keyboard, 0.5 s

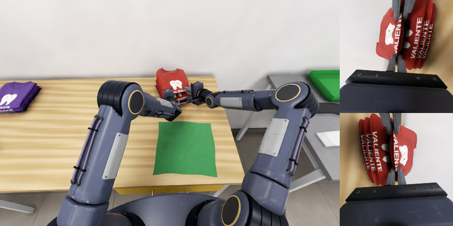R 94 647 669, -50 44 75, -15 -89 43, 7. L -8 647 637, -7 44 90, 15 89 -43, 5. Base. Head -6 52. Camera 1556, 0 79 61, 100 0 0

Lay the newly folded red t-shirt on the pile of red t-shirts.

R> d4 f8 s11 k1 x1 L> d4 f8 s11 k1 x1
